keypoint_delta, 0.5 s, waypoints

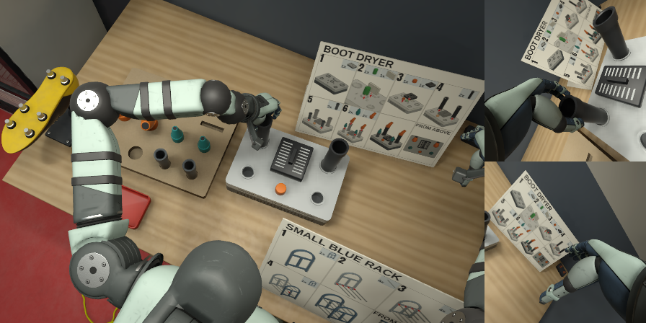R 452 750 287, 0 100 0, 24 0 97, 81, tips 13 -10 103, 18 89 104, 3 90 105, -11 90 102. L 64 922 454, 0 100 0, -74 0 -67, 48, tips 13 -9 105, 20 -68 105, 5 -70 105, -8 -35 47. Base. Camera 1124, 1 94 35, 100 -1 0

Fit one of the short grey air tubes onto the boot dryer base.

R500500500500501500501500500 L489458495480501481523500519t499514500i499485500m500486500r500501508 B500500500
